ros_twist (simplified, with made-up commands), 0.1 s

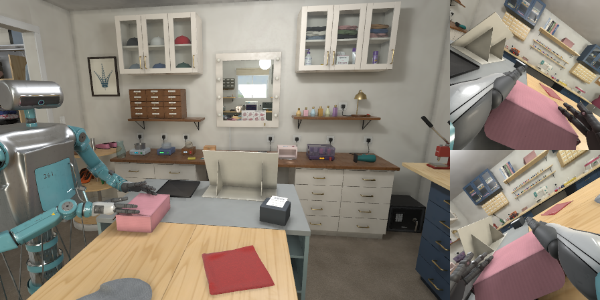R 425 32 89, 41 88 -25, 91 -42 4, 29, tips 56 103 75, 27 143 97, 3 151 106. L 427 117 88, 40 -88 -25, -91 -40 -4, 27, tips 57 -103 74, 27 -144 97, 5 -148 109. Base. Camera 1005 -979 585, -12 97 -22, 99 12 -1

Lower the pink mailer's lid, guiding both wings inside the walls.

right_twist: {linear: {x: 0.003, y: 0.009, z: 0.084}, angular: {x: 0.00, y: 0.08, z: -0.02}}
right_gripper: {position: 0.029}
right_thumb: {thumb_x: 0.000, thumb_y: 0.000, thumb_z: 0.000}
right_index: {index_x: 0.000, index_y: 0.000, index_z: 0.000}
right_middle: {middle_x: 0.000, middle_y: 0.000, middle_z: 0.000}
left_twist: {linear: {x: 0.008, y: 0.003, z: 0.087}, angular: {x: -0.01, y: 0.11, z: -0.04}}
left_gripper: {position: 0.029}
left_thumb: {thumb_x: 0.000, thumb_y: 0.000, thumb_z: 0.000}
left_index: {index_x: 0.000, index_y: 0.000, index_z: 0.000}
left_middle: {middle_x: 0.000, middle_y: 0.000, middle_z: 0.000}
cmd_vel: {linear: {x: 0.000, y: 0.000}, angular: {z: 0.00}}
